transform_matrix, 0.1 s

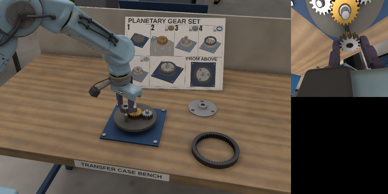R 491 -325 104, 1 0 -100, -50 -87 0, 38. Base. Camera -240 -557 644, 81 17 -56, 20 -98 0
matrix: 0.867 -0.498 0.008 0.491 -0.498 -0.867 0.000 -0.325 0.007 -0.004 -1.000 0.104; gripper: 0.038
base: 0.000 0.000 0.000

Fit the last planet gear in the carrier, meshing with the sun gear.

matrix: 0.867 -0.498 0.008 0.491 -0.498 -0.867 -0.001 -0.325 0.007 -0.003 -1.000 0.099; gripper: 0.030
